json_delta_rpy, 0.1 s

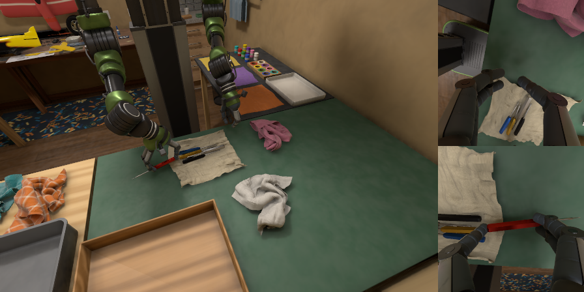R 454 -119 53, 0 -2 -100, 22 -98 2, 76, tips 0 -47 145, 12 44 146, -12 49 146. L 337 192 63, 0 0 -100, 97 24 0, 22, tips 0 20 145, 12 -19 147, -12 -19 146. Base. Camera 986 -65 600, -68 21 -70, 32 95 -4

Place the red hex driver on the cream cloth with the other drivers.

{"right": {"position": {"x": -4.6, "y": 19.1, "z": 0.2}, "rotation": {"roll": -0.1, "pitch": 0.2, "yaw": -1.0}, "grip": 0.49}, "left": {"grip": 0.18}}
